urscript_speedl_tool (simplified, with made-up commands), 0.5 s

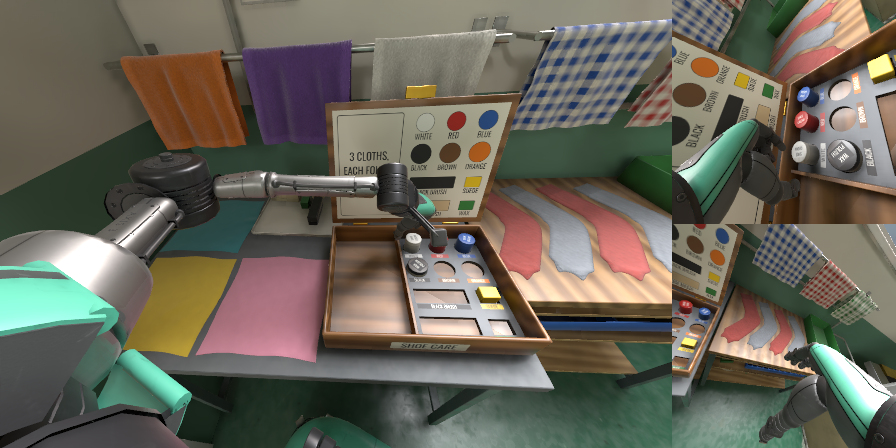R 490 152 60, 0 100 0, 43 0 90, 96, tips 15 -12 123, 21 106 124, 4 106 125, -13 107 122, -28 104 102. L 155 395 397, -10 96 25, -85 4 -52, 31, tips 15 -15 124, 15 -78 126, 7 -44 74, -10 -40 66, -21 -39 60. Base. Head 26 35. Camera 491, -4 67 74, 100 6 0

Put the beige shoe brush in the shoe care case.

right: speedl(in_tool([0.000, 0.000, 0.000, 0.00, 0.00, 0.00]), a=5)
right: rq_move(0)
right: set_thumb([0.000, 0.000, 0.000])
right: set_index([0.000, 0.000, 0.000])
right: set_middle([0.000, 0.000, 0.000])
right: set_ring([0.000, 0.000, 0.000])
right: set_little([0.000, 0.000, 0.000])
left: speedl(in_tool([-0.068, 0.195, -0.009, -0.01, 0.03, -0.19]), a=5)
left: rq_move(170)
left: set_thumb([0.000, 0.000, 0.000])
left: set_index([0.000, 0.000, 0.000])
left: set_middle([0.000, 0.000, 0.000])
left: set_ring([0.000, 0.000, 0.000])
left: set_little([0.000, 0.000, 0.000])
set_base([0.000, 0.000, 0.000])
set_head([0.00, 0.00])
